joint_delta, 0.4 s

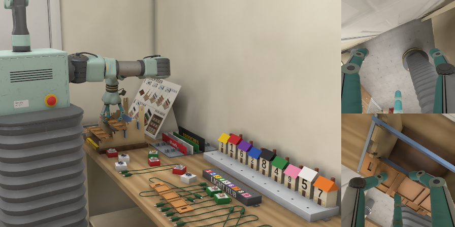R joints 103 101 -115 125 -131 86 11, 307 -499 110, 18 -3 -98, -97 16 -18, 56, tips 0 -34 146, 32 17 146, -33 18 146. L joints 111 7 -103 50 -108 118 -88, 614 70 339, 0 0 -100, 0 -100 0, 142, tips 0 82 147, 71 -41 147, -71 -41 147. Torso joints 445. Base. Camera -1587 496 666, 79 -57 -24, -58 -81 1

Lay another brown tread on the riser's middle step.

R492494481491500470515485t500500500i496499499m504499499 L499495498491500502495500 B500500500
